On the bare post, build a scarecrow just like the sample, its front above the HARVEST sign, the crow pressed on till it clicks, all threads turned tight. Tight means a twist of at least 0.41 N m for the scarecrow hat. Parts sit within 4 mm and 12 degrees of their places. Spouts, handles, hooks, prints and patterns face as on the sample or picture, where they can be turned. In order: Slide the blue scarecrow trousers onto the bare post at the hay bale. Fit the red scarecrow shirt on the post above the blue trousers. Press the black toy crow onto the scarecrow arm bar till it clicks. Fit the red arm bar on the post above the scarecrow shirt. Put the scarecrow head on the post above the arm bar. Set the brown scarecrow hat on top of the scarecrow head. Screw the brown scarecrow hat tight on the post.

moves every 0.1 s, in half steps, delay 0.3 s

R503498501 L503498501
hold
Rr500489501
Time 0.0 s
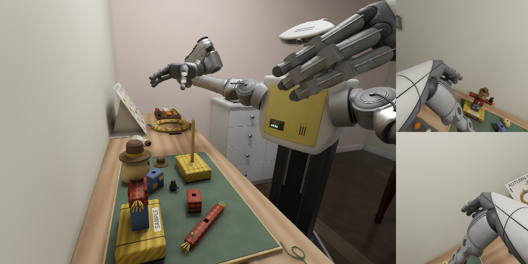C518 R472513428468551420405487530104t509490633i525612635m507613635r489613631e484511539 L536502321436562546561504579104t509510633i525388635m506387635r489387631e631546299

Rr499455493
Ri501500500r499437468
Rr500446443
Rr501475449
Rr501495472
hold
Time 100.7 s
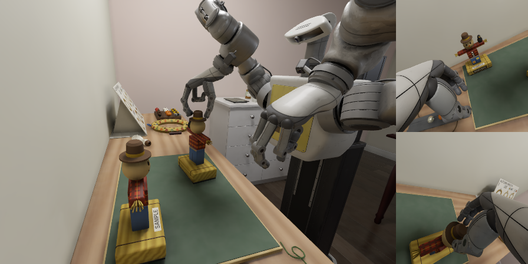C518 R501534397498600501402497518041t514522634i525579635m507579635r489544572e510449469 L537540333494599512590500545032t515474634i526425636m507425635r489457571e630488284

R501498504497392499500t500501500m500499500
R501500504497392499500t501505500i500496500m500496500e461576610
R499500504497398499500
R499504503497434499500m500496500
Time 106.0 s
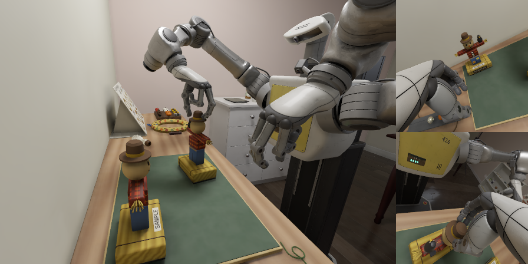C518 R501534397502600498596498474040t514523634i526579636m507579635r489544570e496463481 L537540333495599511590500545032t515474634i526425636m507425635r489457571e631488284

R503498501504392501500
R503498501504392501500e516506417
R503498501503392501500
R503496501503392501500e546464440
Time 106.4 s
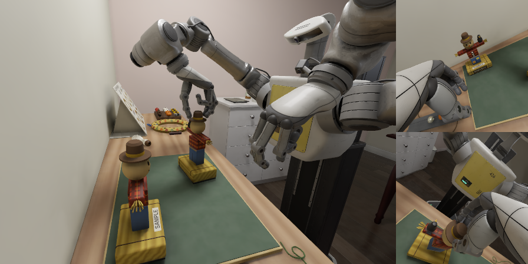C518 R501534397502600500591498542040t514523634i526579636m507579635r489544571e496467466 L537540333495599511590500545032t515474634i526425636m507425635r489457571e631488284

R503496501503392501500e570436449
R505496503501392504500e571432465
R503496503501392504500e550448491
R501496504501390502500
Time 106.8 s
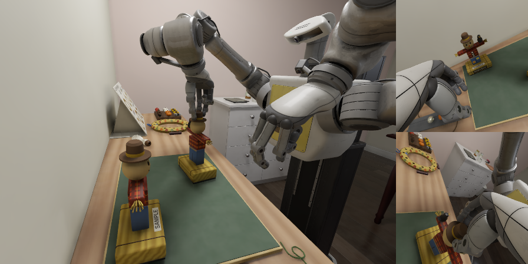C518 R501534397502600502533498594040t514523634i526579636m507579635r489544571e501465453 L537540333495599511590500545032t515474634i526425636m507425635r489457571e631488284

R499496504501392502500e516472531
R499498504501392502500
R503496503501392502500e502480560
R505496503500392500500e481494575
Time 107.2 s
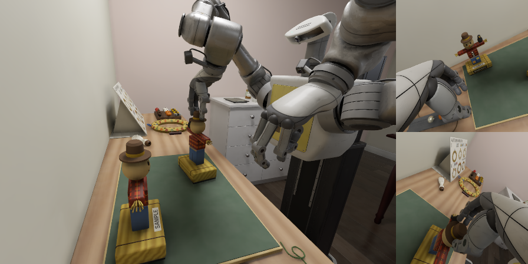C518 R501534397499600502447498585040t514523634i526579636m507579635r489544571e512452453 L537540333495599511590500545032t515474634i526425636m507425635r489457571e630488283

R503498503498394501500
R499500503498394501500
R499498504498392501500
R501498504498392501500e465544618
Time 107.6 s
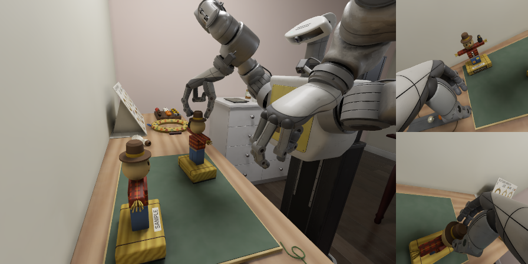C518 R501534397498600501402498521040t514523634i526579636m507579635r489544571e509450469 L537540333494599512590500545032t515474634i526425636m507425635r489457571e630488284

R503498503497392499500i500498500
R503498503499394498500t501503500i500495500m500496500
R499500504497396499500t501504500
R497504503497428499500e472564559
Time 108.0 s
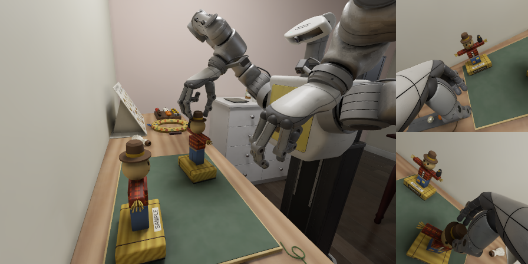C518 R501534397498600499417498444040t514523634i526579636m507579635r489544571e501459493 L537540333494599512590500545032t515474634i526425636m507425635r489457571e631488284

R497508503i499498500
R503512501t500498500i500499500
R504514501
R503516501499534498500t500504499i500497499m500498499r500500499
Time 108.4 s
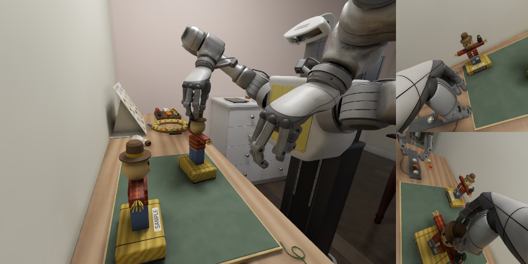C518 R501535398498600498456497410032t515527634i526574636m507575635r489544571e495470505 L537540333495599511590500545032t515474634i526425636m507425635r489457571e631488284

R501516502499576498500t500510499i499495499m500495499r500500497
R501516502500600500500t501514498i499492498m499493498
R500514500500606500500t501513498r500500497e532434387
R499514498501608502500t501512498r500500497e535444376
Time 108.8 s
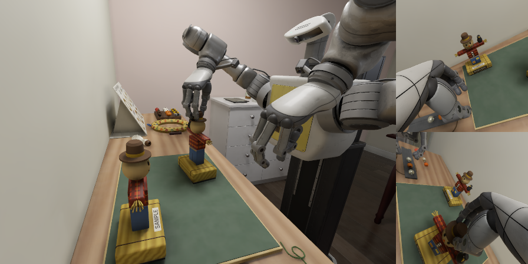C518 R501535398499600498435498424029t515528633i526573635m507573634r489544570e497465500 L537540333495599511590500545032t515474634i526425636m507425635r489457571e631488284

R500514500501608504500t500510498m500497499r500500497e532460375
R498514501501606504500t500508499i499495499m500498500r500500497e527478379
R498514501501606504500t500505499i499496499m501499500r500501497e523490386
R499514503501606504500t500503500i500498500m501500500r500501497e518504396
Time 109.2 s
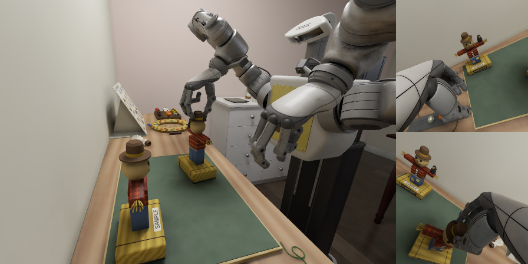C518 R501535398499600500400499490026t515530633i526572635m506571634r489544566e505453478 L537540333495599511590500545032t515474634i526425636m507425635r489457571e630488283

R499514503503606503500t500502500m500501500r500501498e511514409
R499514503503606503500t500501500i500499500r500501500e504524419
R499514503503606503500t500500501r500500502e506522431
R499514503503606501500t500499501m500501501r500499503e511516440
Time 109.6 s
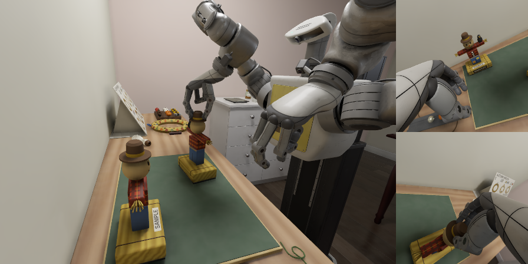C518 R501535397499600501421499562026t515529633i526571635m507571634r489545562e509452459 L537540333495599511590500545032t515474634i526425636m507425635r489457571e630488283

R499514503503606501500r500499504e501520456
R499514503503606501500e485532471
R497514503504606501500e476534489
R497514505504606499500t499498501i500499500r500500502
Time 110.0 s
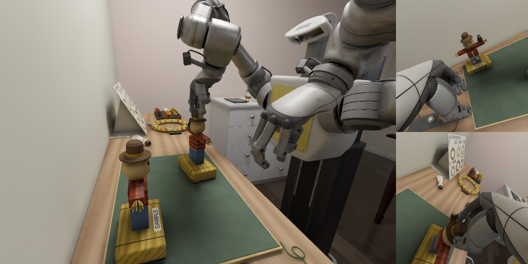C518 R501535397500600501486499599027t515529633i526572635m506573635r489544565e510455449 L537540333494599511590500545032t515474634i526425636m507425635r489457571e630488283

R499514504502606499500
R499514504504606499500
R497514505503604497500r500499501
R497514505503572497500m500501500
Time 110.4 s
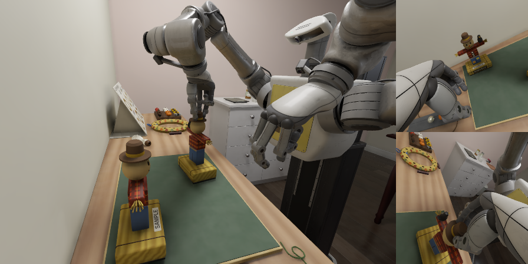C518 R501535397501600501558499581027t515529634i526572635m506573635r489544568e505459452 L537540333494599511590500545032t515474634i526425636m507425635r489457571e630488283

R499514504503532497500
hold
Rr500500501
Rt500499500m500499500
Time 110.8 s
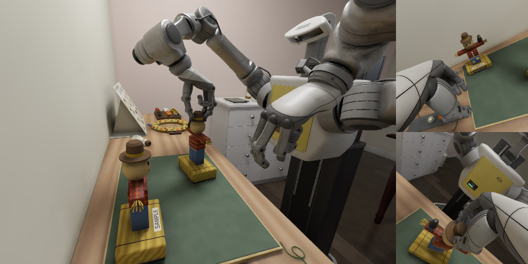C518 R501535397501600501591499543027t515529634i526572635m506573635r489543569e502460459 L537540333494599511590500545032t515474634i526425636m507425635r489457571e630488284

R499518504t501511497i499493498m500493498r500500499
R499524504t502525492i498485496m500487495r500500497
R499528504t504539483i497478492m499481491
R499532504501502497500t504539484i497479493m499483492r500500497
R499534504501530497500t504538484i496479493r500500497
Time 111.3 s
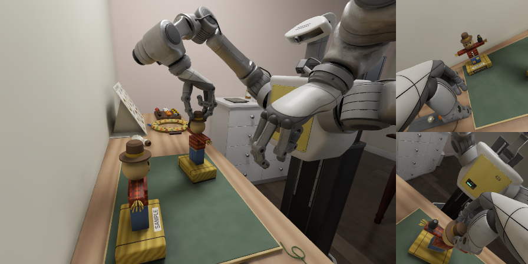C518 R501535397501600501591499542027t515529633i526572635m506572635r489543570e502460460 L537540333494599511590500545032t515474634i526425636m507425635r489457571e630488284

R500534506501564497500t504538483i496479493m500484493
R500534506501582497500t505539483i496478493m500483493r500501497e473518569
R499534504499588496500t505539483r500501497e478514578
R497534505499588496500t505539483e489504581
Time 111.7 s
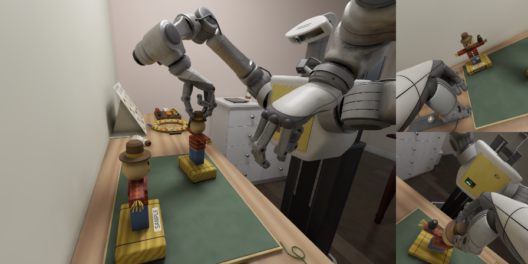C518 R501535397501600500594499535022t516531633i527571635m506568633r489543566e501460461 L537540333494599511590500545032t515474634i526425636m507425635r489457571e630488283

R499534504501586497500t505539483r500501498e490508583
R499534504501560497500t505539483e489516560
R499534504499526498500t505539482r500501499
R499534504t505539483r500502499
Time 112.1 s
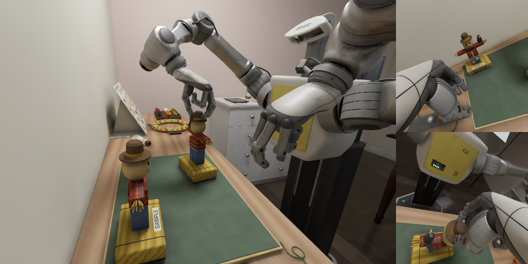C518 R501535397502600499594498467022t516532633i527570635m506568634r489544562e500459481 L537540333494599511590500544032t515474634i526425636m507425635r489457571e630488283

Rt505539483
R499534504499504498500t505539483
R499534504499536498500t505539483
R499534504501578497500t505539483
